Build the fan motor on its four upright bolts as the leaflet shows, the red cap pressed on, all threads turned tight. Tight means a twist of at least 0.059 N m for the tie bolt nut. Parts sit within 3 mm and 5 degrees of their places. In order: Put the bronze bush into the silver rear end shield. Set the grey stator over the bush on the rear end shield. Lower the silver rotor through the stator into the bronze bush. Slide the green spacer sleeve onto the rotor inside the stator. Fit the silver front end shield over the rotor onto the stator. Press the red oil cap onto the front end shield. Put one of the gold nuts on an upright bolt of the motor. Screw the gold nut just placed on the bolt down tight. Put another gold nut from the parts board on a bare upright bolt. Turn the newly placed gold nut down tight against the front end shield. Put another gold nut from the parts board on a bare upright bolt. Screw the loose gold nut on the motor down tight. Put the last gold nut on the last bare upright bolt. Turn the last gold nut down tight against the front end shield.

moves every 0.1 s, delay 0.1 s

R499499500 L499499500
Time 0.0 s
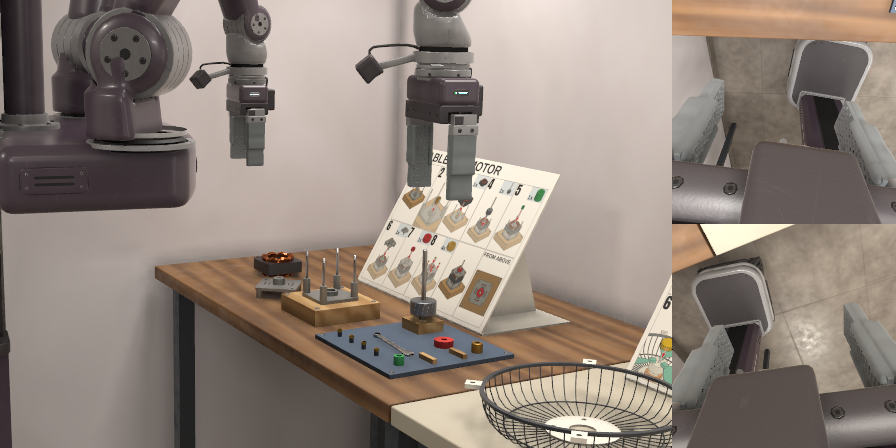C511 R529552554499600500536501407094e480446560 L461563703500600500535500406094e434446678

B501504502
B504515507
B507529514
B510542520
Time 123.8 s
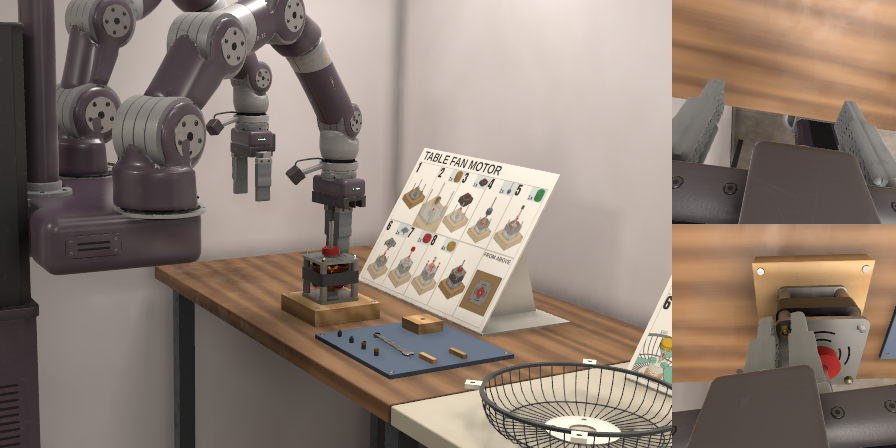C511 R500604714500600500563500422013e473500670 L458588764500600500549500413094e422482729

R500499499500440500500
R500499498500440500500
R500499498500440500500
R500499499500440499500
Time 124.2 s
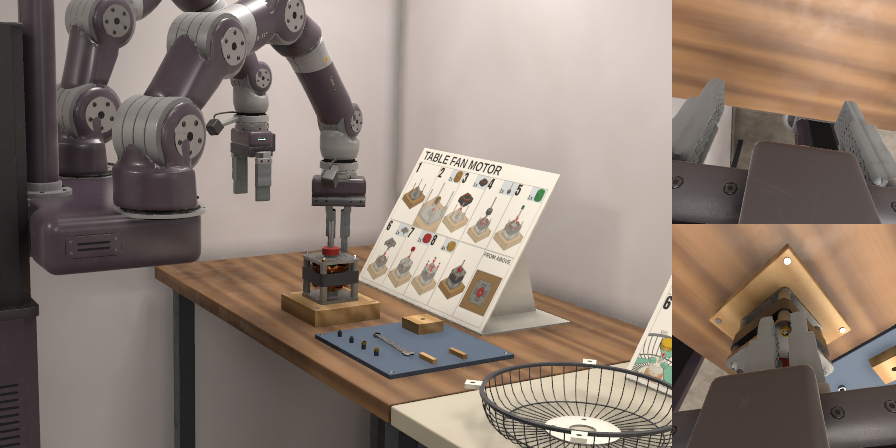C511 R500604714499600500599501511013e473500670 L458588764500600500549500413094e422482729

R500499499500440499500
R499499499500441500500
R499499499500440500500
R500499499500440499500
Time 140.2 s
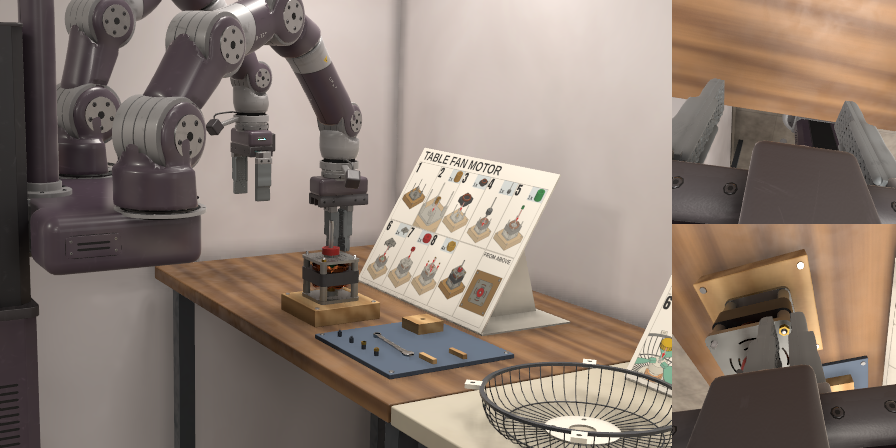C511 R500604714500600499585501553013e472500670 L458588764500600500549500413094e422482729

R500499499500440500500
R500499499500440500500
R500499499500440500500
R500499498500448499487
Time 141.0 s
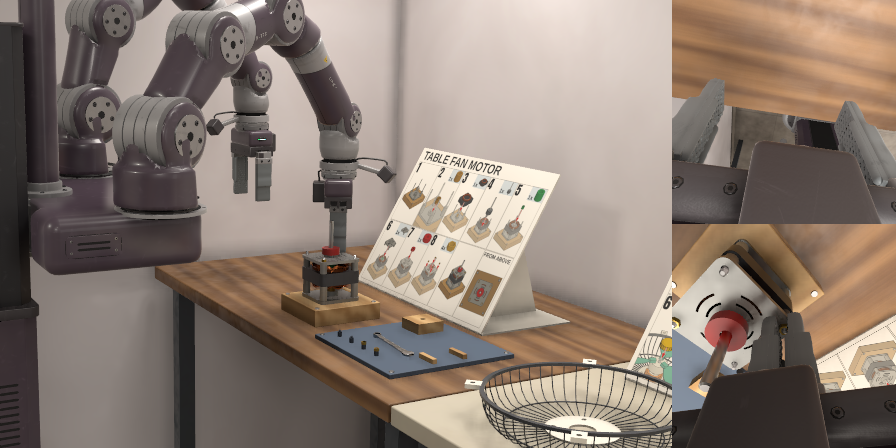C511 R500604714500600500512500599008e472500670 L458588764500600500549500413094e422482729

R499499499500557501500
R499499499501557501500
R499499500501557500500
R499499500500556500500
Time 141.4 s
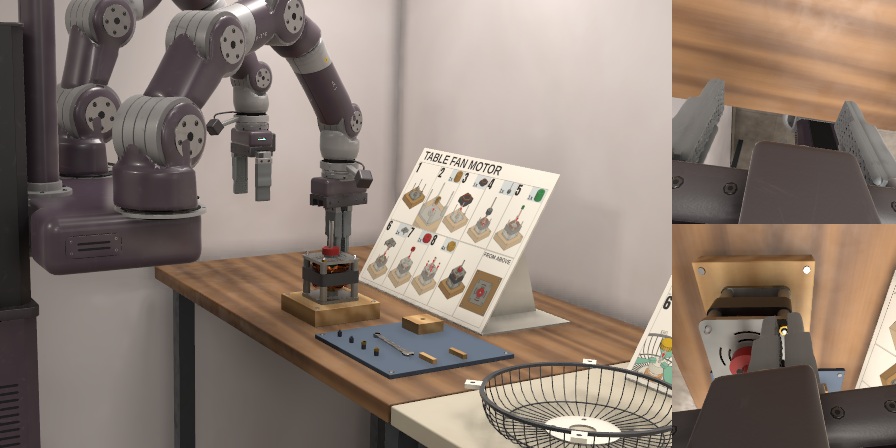C511 R500604714500600500583500555008e472500670 L458588764500600500549500413094e422482729

R499499500500556500500
R499499500501557501500
R499499500501557500500
R499499500501556500500
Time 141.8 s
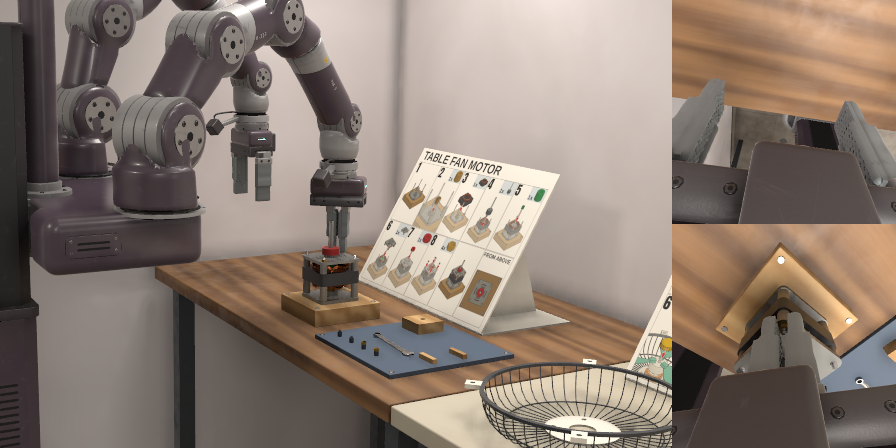C511 R500604714500600499596500474008e472501670 L458588764500600500549500413094e422482729

R500499500501556500500
R500499500501557501500
R500499500501557501500
R500499500500556500500
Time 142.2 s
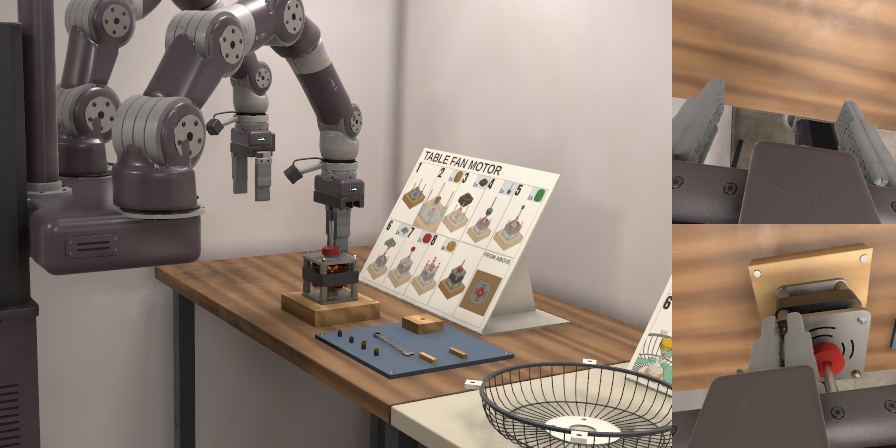C511 R500604714499600499553500415008e472501670 L458588764500600500549500413094e422482729

R500499500500556500500
R500499500501557500500
R500499499501557499500
R500499499501557499500
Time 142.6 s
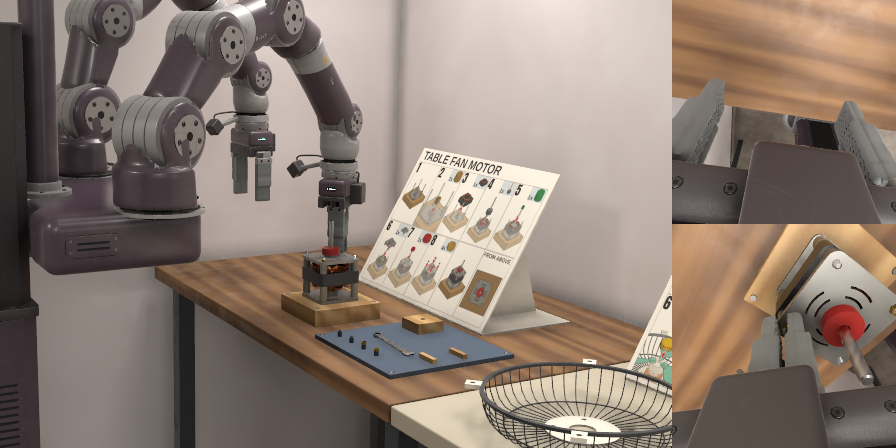C511 R500604714499600499462499408008e472501670 L458588764500600500549500413094e422482729

R500499499501556500500
R500499499501554500500
R500499499500533500500
R500499499500511500500
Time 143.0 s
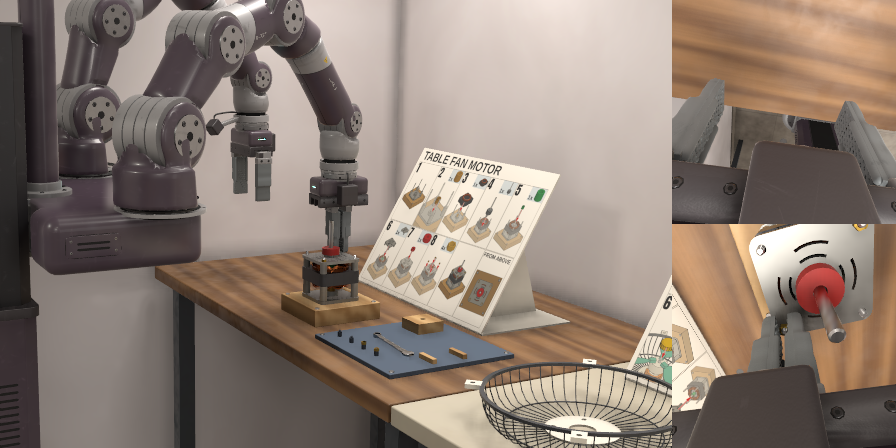C511 R500604714500600500408499462008e472501670 L458588764500600500549500413094e422482729

hold
hold
R500499499500511499500
R500499499500521500500
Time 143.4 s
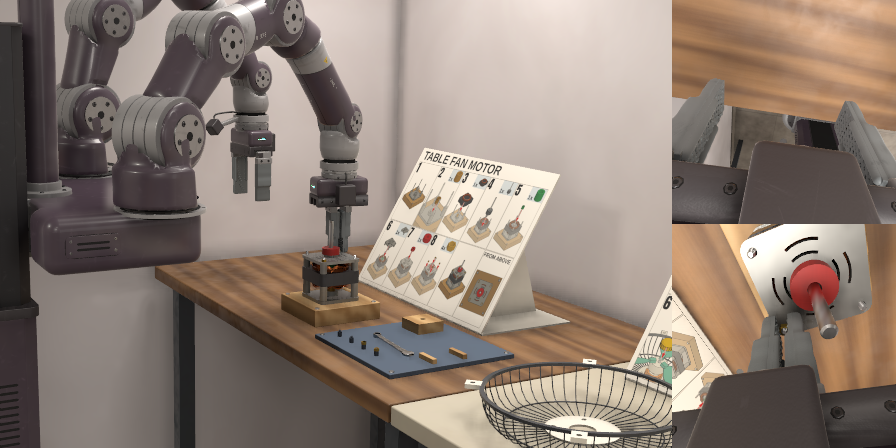C511 R500604714499600499405499467008e472501670 L458588764500600500549500413094e422482729

R499499499501525500500
R500499499501523499500
R500499499500514500500
R499499499500505500500
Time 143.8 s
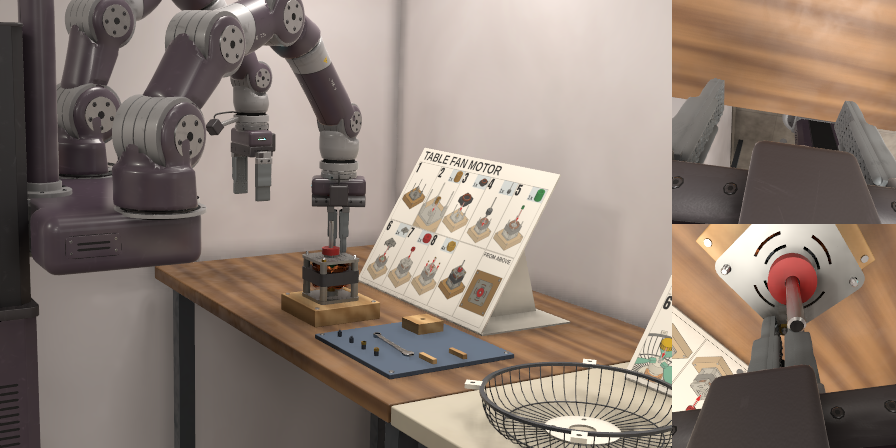C511 R500604714500600500400500501008e472501670 L458588764500600500549500413094e422482729

hold
hold
R499499499500510500500
R499499499500520500500
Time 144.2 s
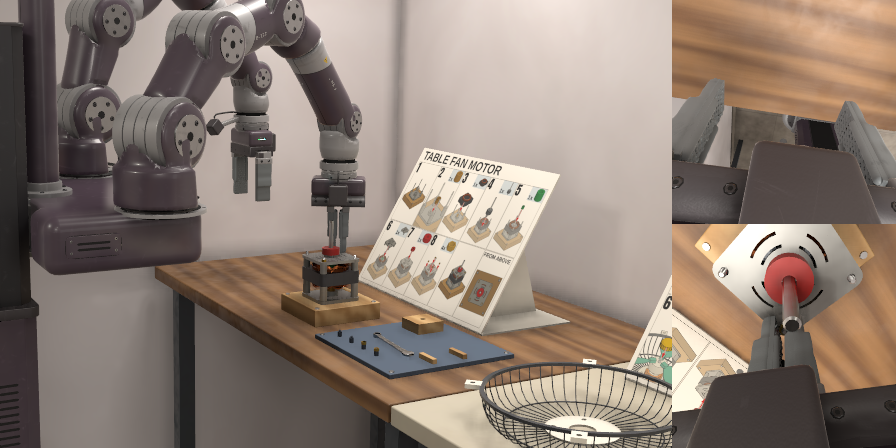C511 R500604714500600500400500505008e472501670 L458588764500600500549500413094e422482729

R499499499500524500500
R499499499500522500500
R499499499500514500500
hold
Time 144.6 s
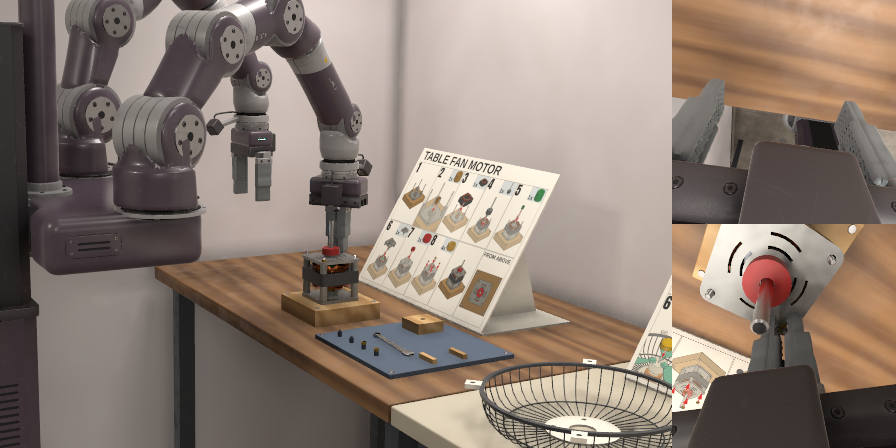C511 R500604714500600499406500535008e472501670 L458588764500600500549500413094e422482729

hold
R499499499500500500510
R499499499500500500505
hold
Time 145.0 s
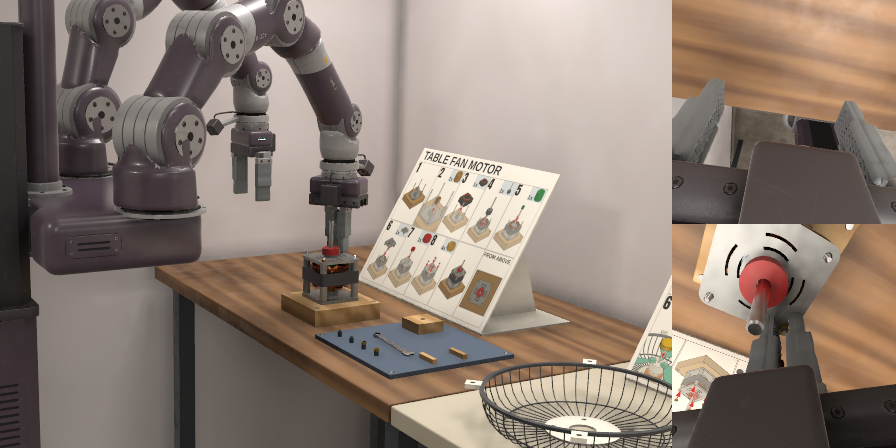C511 R500604714500600499408500539018e472501670 L458588764500600500549500413094e422482729

hold
R500499499501497500500
R500499499501481500500
R500499498500463500500
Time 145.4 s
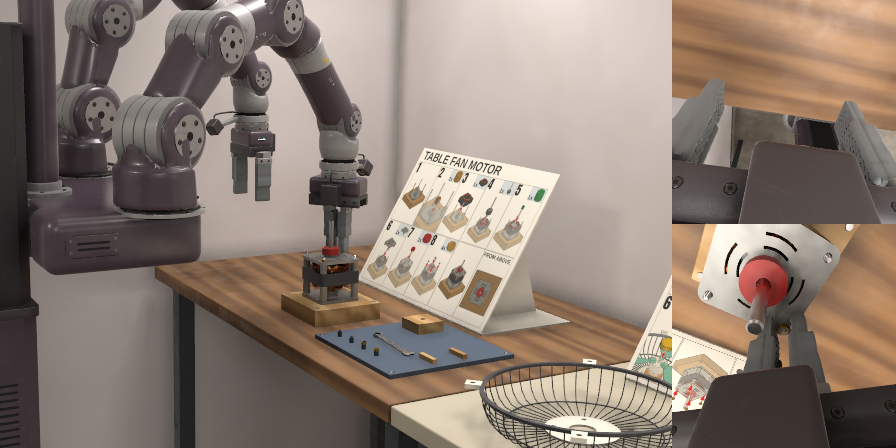C511 R500604714500600500407500537013e472501670 L458588764500600500549500413094e422482729

R500499499500455500500
R500499499500454500500
R500499499500454500500
R499499498500457500500
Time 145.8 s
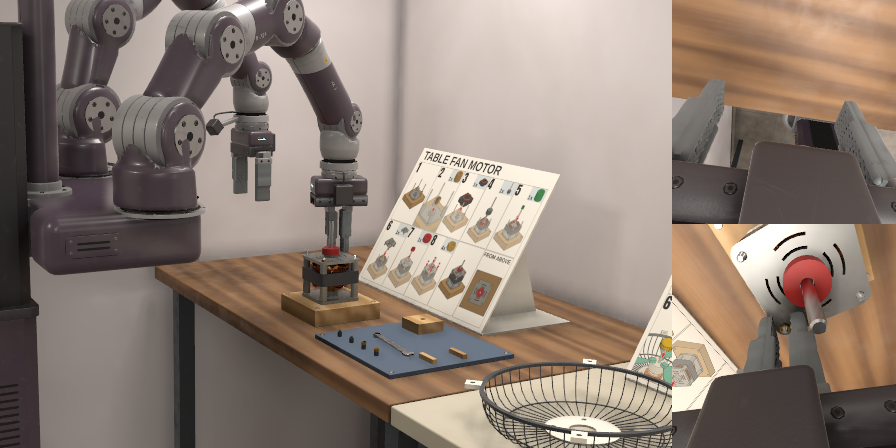C511 R500604714500600500403499477013e472501670 L458588764500600500549500413094e422482729

R499499498500473500500
R499499499500490500487
hold
hold
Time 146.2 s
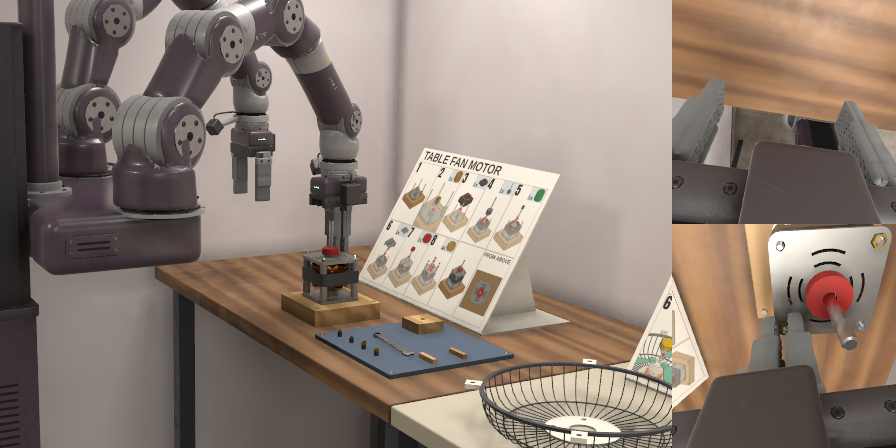C511 R500604714499600500421499439008e472501670 L458588764500600500549500413094e422482729

hold
R500499499500502500500
R500499499500511500500
R500499499501521500500
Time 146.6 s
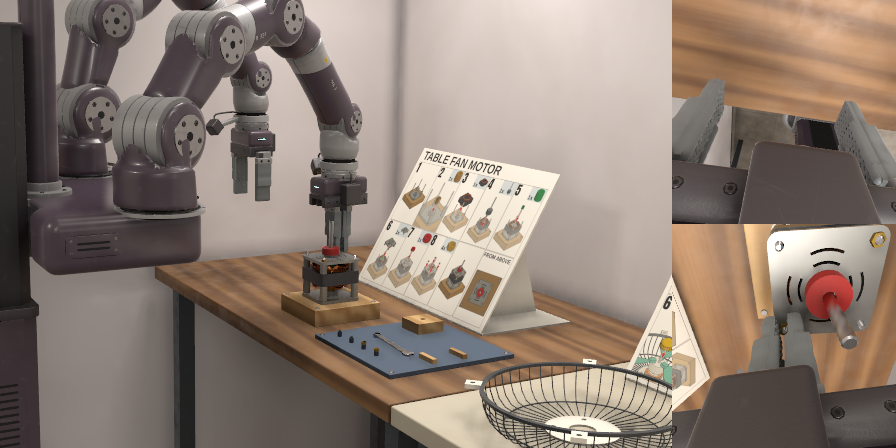C511 R500604714499600499419499442008e472501670 L458588764500600500549500413094e422482729

R500499499501525499500
R500499499500523500500
R500499499500514500500
hold
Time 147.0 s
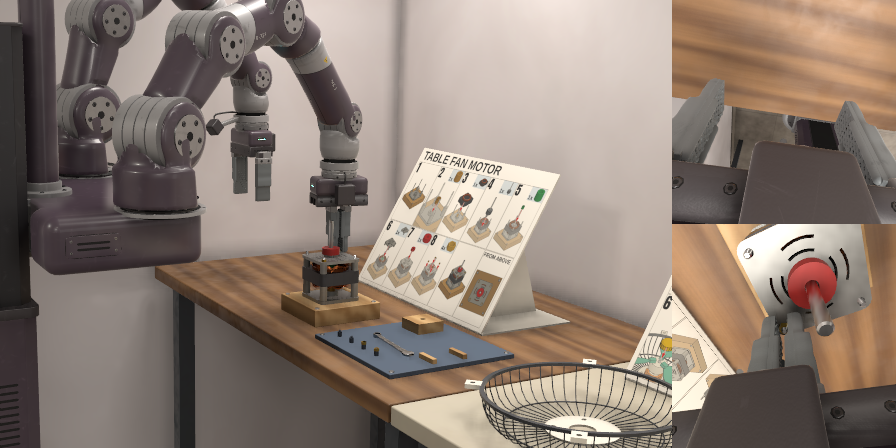C511 R500604714499600500405499469008e472501670 L458588764500600500549500413094e422482729

hold
R500499499500511500500
R500499499500521500500
R500499499500525500500
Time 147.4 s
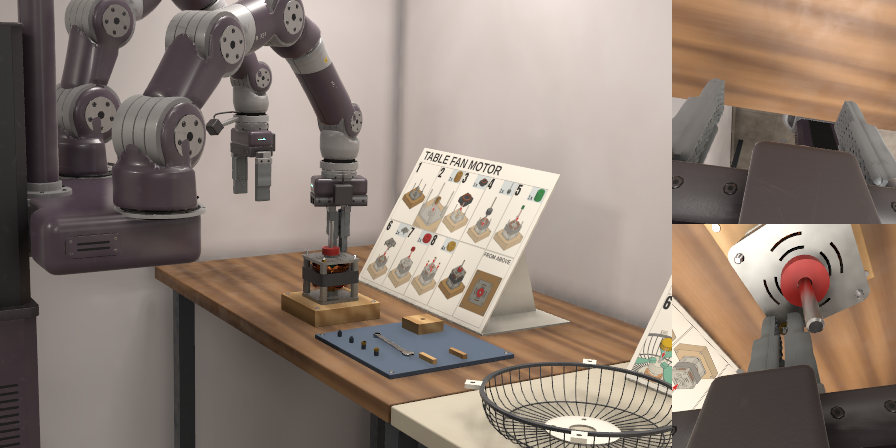C511 R500604714499600499401499485008e472501670 L458588764500600500549500413094e422482729

R500499499501523499500
R500499499501515499500
hold
hold
